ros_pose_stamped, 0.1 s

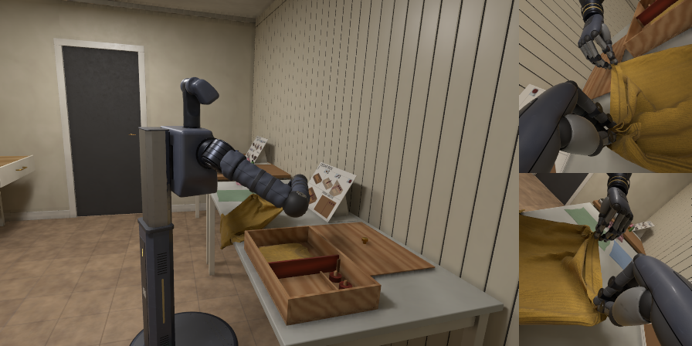R 505 -72 136, 17 32 -93, 17 92 35, 0, tips 12 43 124, 21 46 124, 1 51 127, -12 47 122, -28 49 109. L 505 133 136, 17 -32 -93, -17 92 -35, 0, tips 14 -38 125, 21 -50 126, 3 -47 125, -12 -47 122, -28 -49 109. Base. Camera -450 -1250 605, 55 81 -21, 83 -56 4
right_pose: {position: {x: 0.5049, y: -0.0717, z: 0.1359}, orientation: {x: 0.098, y: 0.978, z: 0.171, w: 0.069}}
right_gripper: {position: 0.0000}
right_thumb: {thumb_x: 0.0123, thumb_y: 0.0429, thumb_z: 0.1237}
right_index: {index_x: 0.0214, index_y: 0.0461, index_z: 0.1242}
right_middle: {middle_x: 0.0011, middle_y: 0.0510, middle_z: 0.1270}
right_ring: {ring_x: -0.0124, ring_y: 0.0466, ring_z: 0.1217}
right_little: {little_x: -0.0280, little_y: 0.0487, little_z: 0.1093}
left_pose: {position: {x: 0.5048, y: 0.1330, z: 0.1359}, orientation: {x: -0.101, y: 0.977, z: -0.172, w: 0.072}}
left_gripper: {position: 0.0000}
left_thumb: {thumb_x: 0.0137, thumb_y: -0.0376, thumb_z: 0.1248}
left_index: {index_x: 0.0209, index_y: -0.0504, index_z: 0.1257}
left_middle: {middle_x: 0.0031, middle_y: -0.0467, middle_z: 0.1254}
left_ring: {ring_x: -0.0123, ring_y: -0.0470, ring_z: 0.1220}
left_little: {little_x: -0.0276, little_y: -0.0492, little_z: 0.1091}
base: {forward: 0.0000, left: 0.0000, turn_left: 0.000}

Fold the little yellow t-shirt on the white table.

right_pose: {position: {x: 0.5255, y: -0.0718, z: 0.1258}, orientation: {x: 0.114, y: 0.975, z: 0.171, w: 0.080}}
right_gripper: {position: 0.0001}
right_thumb: {thumb_x: 0.0203, thumb_y: 0.0774, thumb_z: 0.1041}
right_index: {index_x: 0.0187, index_y: 0.0273, index_z: 0.1140}
right_middle: {middle_x: 0.0052, middle_y: 0.0366, middle_z: 0.1192}
right_ring: {ring_x: -0.0124, ring_y: 0.0465, ring_z: 0.1216}
right_little: {little_x: -0.0278, little_y: 0.0495, little_z: 0.1093}
left_pose: {position: {x: 0.5254, y: 0.1331, z: 0.1258}, orientation: {x: -0.117, y: 0.975, z: -0.171, w: 0.083}}
left_thumb: {thumb_x: 0.0206, thumb_y: -0.0767, thumb_z: 0.1036}
left_index: {index_x: 0.0188, index_y: -0.0273, index_z: 0.1142}
left_middle: {middle_x: 0.0049, middle_y: -0.0366, middle_z: 0.1197}
left_ring: {ring_x: -0.0123, ring_y: -0.0468, ring_z: 0.1219}
left_little: {little_x: -0.0280, little_y: -0.0497, little_z: 0.1091}
base: {forward: -0.0002, left: 0.0000, turn_left: 0.000}
